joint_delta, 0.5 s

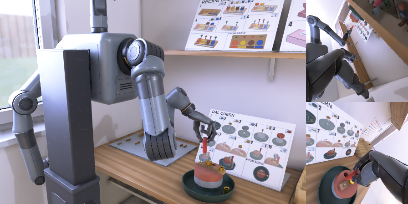R joints -18 28 -31 131 -29 -105 82, 363 -290 211, -3 -13 -99, 54 -84 9, 14, tips 16 32 124, 25 63 125, 6 62 124, -14 43 56. L joints -53 13 -20 63 -9 104 -91, 91 265 114, 88 34 32, -28 93 -22, 96, tips 17 13 122, 29 -106 123, 6 -107 125, -18 -107 121. Torso joints 851. Base. Camera -547 -792 614, 73 64 -23, 66 -75 0

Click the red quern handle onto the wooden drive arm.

R478379657479447464473486t503517495i499490497m500493497r500500500 L501500500499500500500500i500500500m500500500 B500500500
